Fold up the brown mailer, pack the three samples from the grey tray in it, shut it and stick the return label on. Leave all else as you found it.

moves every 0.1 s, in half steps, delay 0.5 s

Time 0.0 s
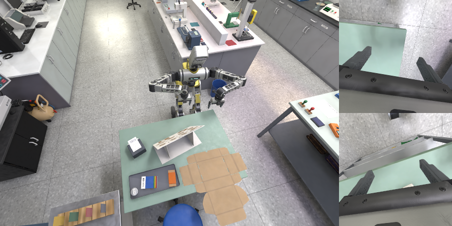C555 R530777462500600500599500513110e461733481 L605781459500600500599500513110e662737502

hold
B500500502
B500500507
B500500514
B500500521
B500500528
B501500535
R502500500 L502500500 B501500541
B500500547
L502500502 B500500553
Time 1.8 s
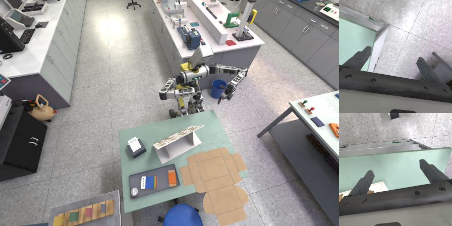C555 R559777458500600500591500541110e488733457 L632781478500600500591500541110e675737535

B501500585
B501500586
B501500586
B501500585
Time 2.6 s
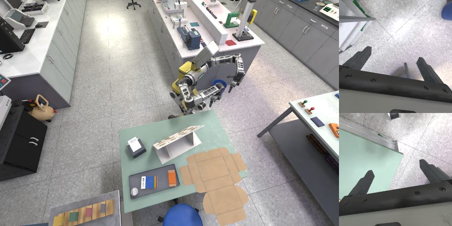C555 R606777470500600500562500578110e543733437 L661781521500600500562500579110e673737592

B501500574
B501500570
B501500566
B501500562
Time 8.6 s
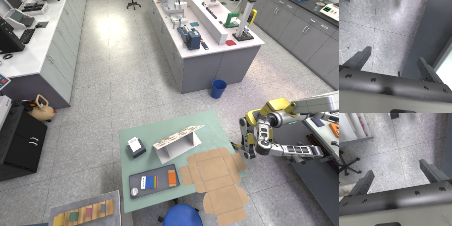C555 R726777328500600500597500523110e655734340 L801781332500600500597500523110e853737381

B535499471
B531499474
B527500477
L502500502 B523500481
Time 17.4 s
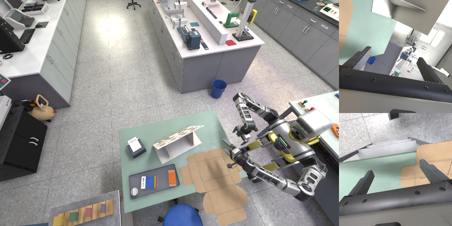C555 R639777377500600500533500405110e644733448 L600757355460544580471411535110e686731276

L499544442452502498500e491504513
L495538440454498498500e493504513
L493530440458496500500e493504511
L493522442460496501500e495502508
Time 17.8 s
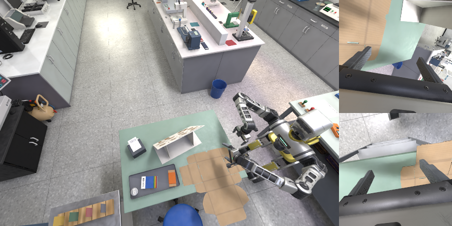C555 R639777377500600500533500405110e644734448 L604773348469573562476432569110e684732279

L493514444464494501500e495502508
L492510449468494503500e495502508
L492506454470494503500e497502508
L493500458474494502500e497502506
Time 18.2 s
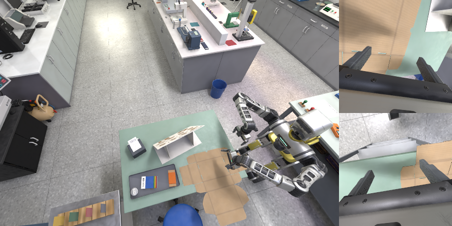C555 R639777377500600500533500405110e644734448 L604783336471590533476460588110e682733281

L493498466478494502500e498504504
L495500470482494502500e498502504
L496498478486496501500e498500504
L497496484492496503500
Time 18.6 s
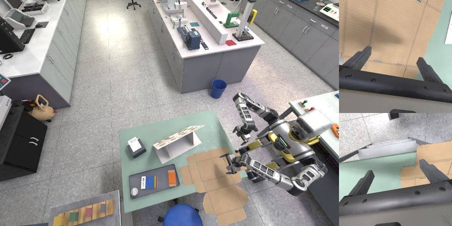C555 R639777377500600500533500405110e644734448 L602786324469595508473483595110e681734283

L497498492496498502500
hold
L500500500
hold
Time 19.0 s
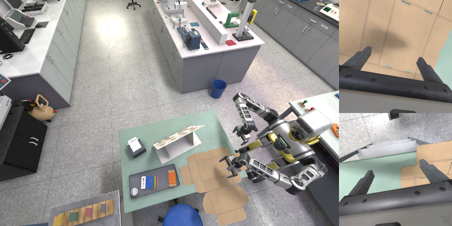C555 R639777377500600500533500405110e644734448 L601786317468595492469497595110e680734284

hold
R475502488496526504492 L500500500500500500491
R450502476493552511481 L500500500500500500481
R431504468491570513500 L500500500
R421504465487580515486 L500500500500500500486
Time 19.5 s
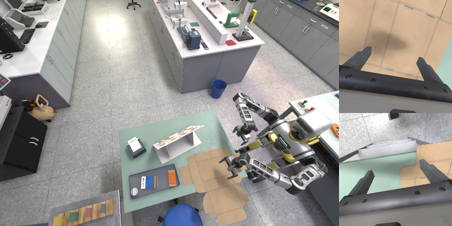C555 R639777377500600500533500405110e644733448 L601785315467594489468500595110e680734284

R410506459481592516500
R404506456475600516486e491494467 L500500500498500500486
R398508452469604515500e491496463
R396506453467604515492 L500500500500500500492
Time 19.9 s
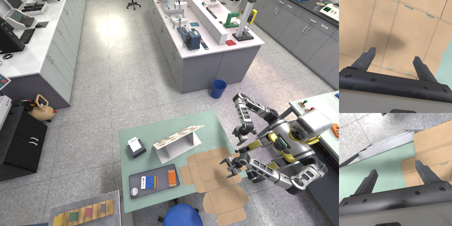C555 R632777373495600497508498400091e643733446 L601785315467594489468500595091e680734284

R412506459469588511500 L500500500
R433506467473568508492 L500500500500500498492
R442506475475556508500
R440506473472558506486 L500500500500500500486
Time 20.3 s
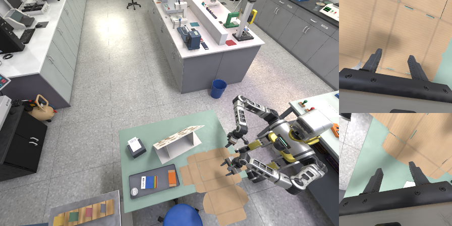C555 R612778365481598491444482419063e641733440 L601785315467594489468500595063e680734284

R423508462462574507500
R404508454451590508486 L500500498500500500486
R398512452444594507500
R400510456442590505490 L500500502500500500491
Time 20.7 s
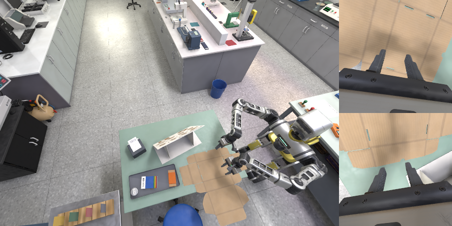C555 R595780356467594487411465471047e639734432 L601785315468594488468501595047e680734285

R408510458442582505500
R416510461444572505492 L500500500500500500490
R427508466450560504500
R440506475458550502500
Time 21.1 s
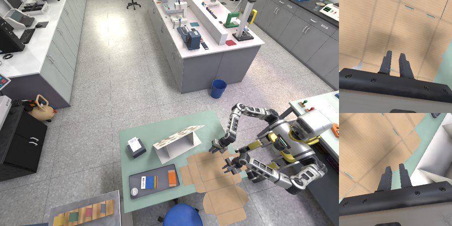C555 R577781348454587482414462535019e637737423 L601785315468594488468501595019e680734285

R465504485476530502500
R487502493492510503500
hold
hold
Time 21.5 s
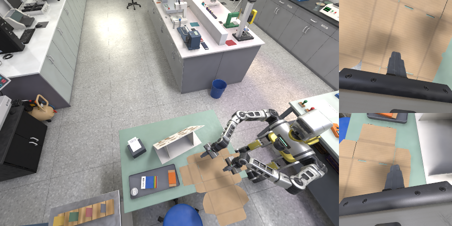C555 R558784340441578479451486586000e636744409 L601785315468594488468501595000e680734285

R504524502500500496500 L498524504
R508550503501500494500 L499550510
R508568503503500492500 L497568514
R510570503503500492500 L499568514
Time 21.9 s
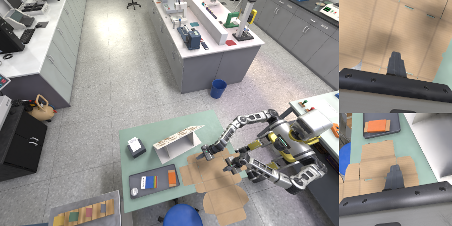C555 R552784337437574479468500595000e638747400 L601785315468594488468501595000e680734285

R510564503501498492500 L499566512
R508558503501498494500 L499558512
R504542502502500496500 L499542508
R502526500 L500524502
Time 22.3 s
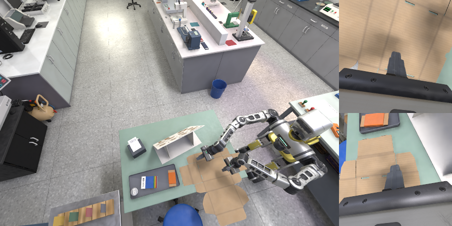C555 R553791337439576479468500595000e637749400 L600792317468594488468501595000e680736285

R502514500 L500512498
R504514500 L500512498
R512514503503500494500 L508512497
R523514506505500486500 L516512497
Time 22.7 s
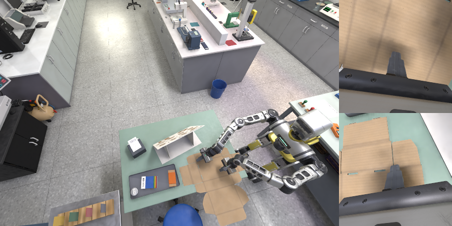C555 R555805338443580480467500594000e637755400 L600805319468594488468501595000e677743286

R533516511508500477500 L526512494
R541516515510500471500 L532512493
R550518518511500467500 L537512491
R556516519511500467500 L543514490
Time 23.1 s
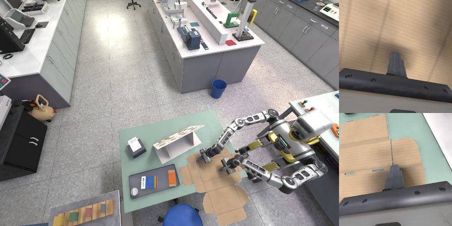C555 R555806338442579480467500594000e637757400 L600807320467594488468500595000e677744286

R562516521510500475500 L545514490
R566516523e487486559 L545514488
R570514526503500494500 L547512488
R577516528 L549514486
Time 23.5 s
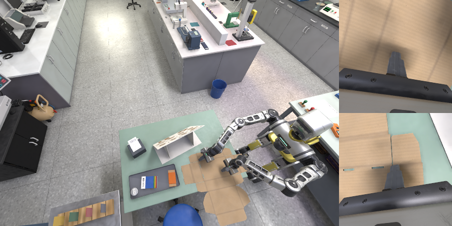C555 R562806340455588484467500595000e637755400 L605807319467594489468500595000e679743282

R579514528 L547514486
R581514527 L545514486
R578516526 L543514484
R580516525 L541514485
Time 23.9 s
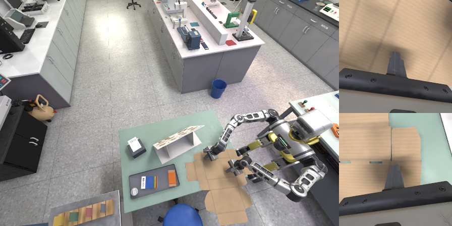C555 R574806344466593488468500595000e636753407 L614807317466593489468500595000e683741276

R580516523 L539514485
R578516524 L535514487
R576516522 L531514487e515496485
R572516518 L529514488e513492489
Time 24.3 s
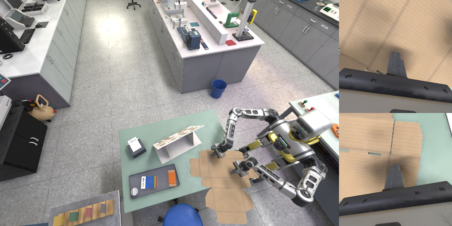C555 R589806350466593488468500595000e635750421 L623807315466593489468500595000e688739270

R563516515 L523514488e511498489
R557514513 L521514490
R549514510 L517514491
R541516509 L513514493
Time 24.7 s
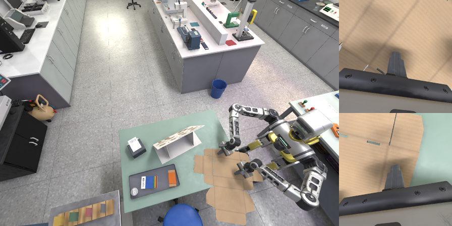C555 R604806354465593488468500595000e636748430 L630807313466593489468500595000e692738265

R525516506 L507514493
hold
hold
hold
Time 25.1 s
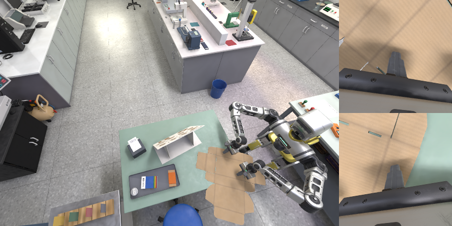C555 R616806356466593488468500595000e637747434 L634806312466593489468500595000e695737263

R502490502e502484496
R490468497
R448464482
R411482471
R393498467
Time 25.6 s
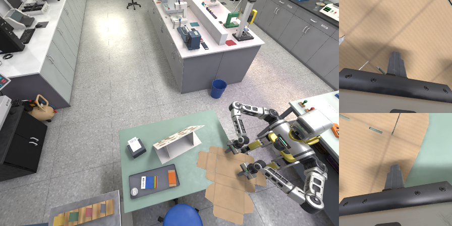C555 R619806357465593488468500595000e637747435 L635807311467594489468500595000e696737262

R389500465
R389500463
R395504467
R420516475
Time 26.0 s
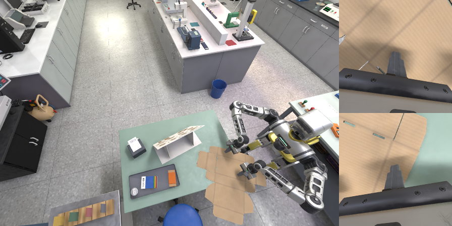C555 R615802356467594489468500595000e637744433 L635807311467594489468500595000e696737262

R449530484
R475530490
R492524497
R498514498
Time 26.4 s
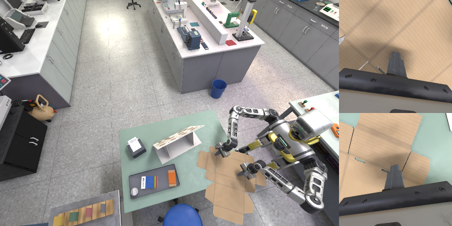C555 R592801348468594489468500595000e635747422 L635807311467594489468500595000e695737262

R498514502
R503514510 L499512492
R510514519 L497512488
R517514531502500498500 L491512483
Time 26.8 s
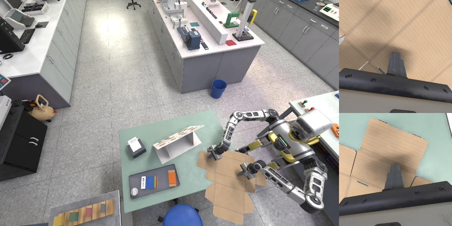C555 R580806345468594489468500595000e635751412 L635807311467594489468500595000e695737262

R521514538 L486514481
R526514542 L480514480
R532514545 L478514480
R540514549 L474514480
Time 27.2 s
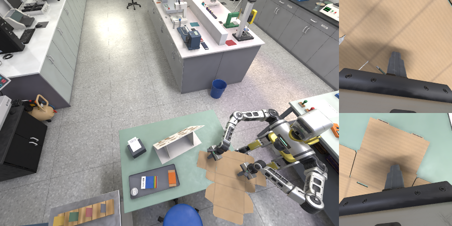C555 R580806345467593488467500595000e635751413 L635807311467594489468500595000e695737262

R544514548e509490557 L470512482
R550514546 L469512485
R554516544 L467512487
R557514539 L467514491
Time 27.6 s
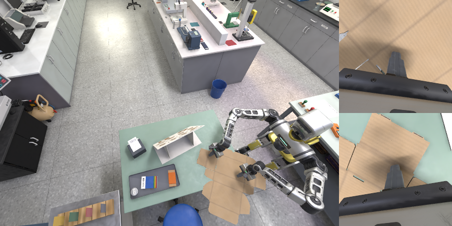C555 R584806351466593487467501594000e635751422 L632807309467594489468500595000e696737262

R561516537 L465512493
R561514531 L466512497
R559514529 L462512503
R556516525 L464512507
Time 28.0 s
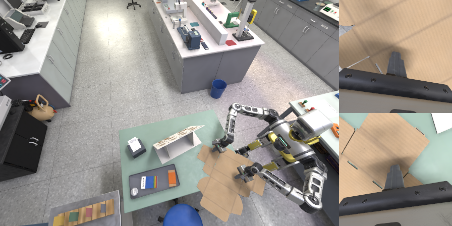C555 R593806360466593488467501594000e636749434 L627807306468594489468500595000e694739263

R552514522 L467512509
R548516516 L469512511
R543514512 L471512510
R535514509 L477512510
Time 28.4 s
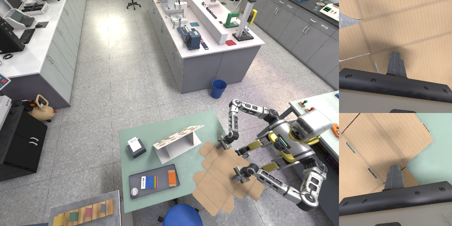C555 R604806367466593488467500595000e639748444 L620807305468594489467500595000e691740265

R529516508 L483512509
R518514504 L489512507
hold
hold
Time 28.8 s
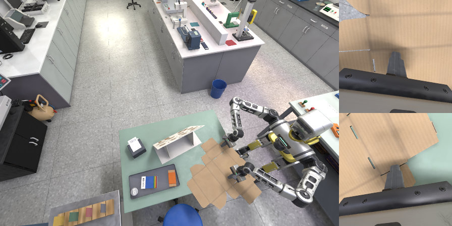C555 R614806371465593488467500595000e641748449 L614807306468594488467501595000e687741270

R506514501
R508514503 L496512502
R515514507 L491512509
R523514510e505494510 L483512515
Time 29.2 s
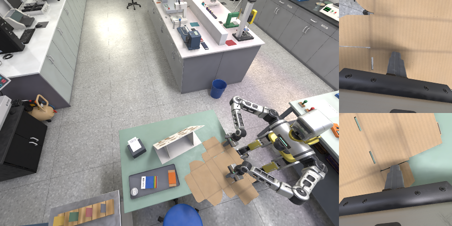C555 R619806372466593488468500595000e642748450 L611807308468594488467501595000e685742272

R531514513e505496510 L476512522e482504528
R537514513 L472512526
R533514511 L476512528
R529516510 L482512524
L487512515
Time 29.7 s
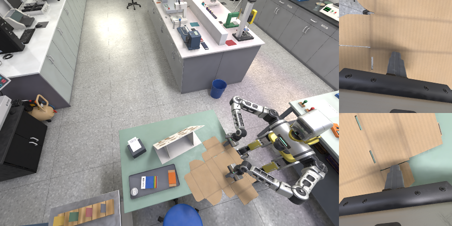C555 R619806372466593488467500595000e642748451 L610807309468594488467501595000e685742273

R510514505
hold
hold
R502488504 L501488506500500500510
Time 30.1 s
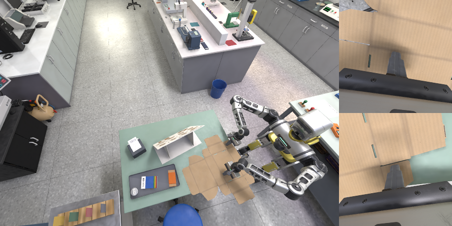C555 R625806374466593488467500595000e643747453 L606807313468594488467501594000e681742279

R492462501501500494510 L509464513500500500540
R457452492500500496500 L527450534500500504540
R427466486498500494515 L546460550501502506540
R406484482498500494500 L546492550498502504535
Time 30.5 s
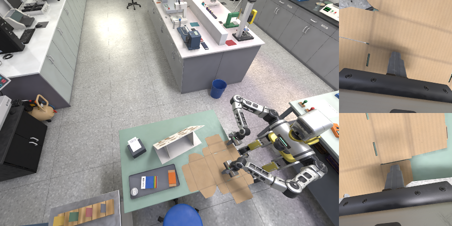C555 R627806375466593488467500595000e643747453 L604807315468594488467501595000e680743281

R400496480498500494510e485498469 L538518541498502502508
R398500478496500494500 L522536526
R398500480496502494510 L509540509
R400502480498502496500 L502534502
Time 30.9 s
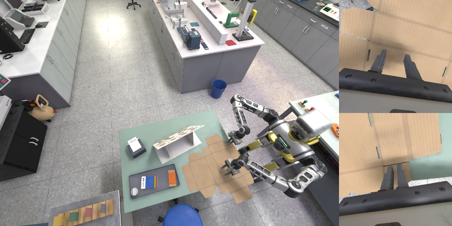C555 R623800374468594489467500595010e643745453 L607801318467594488467501595042e681739281

R400502480498500496508 L500526500
R410508479498500496500 L500520500
R424520480498500496500 L500522500
R450534484
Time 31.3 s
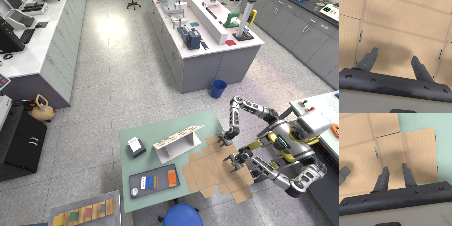C555 R602798370473595486468504594031e640745446 L615802327465593488469501595080e681737281

R475540488
R492528495
hold
L500522500
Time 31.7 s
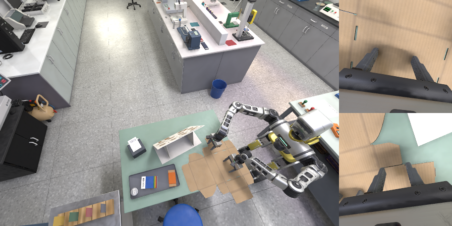C555 R580799365478596485469508595049e636749429 L615807327464592488469500595079e681739281

hold
hold
hold
R496504498
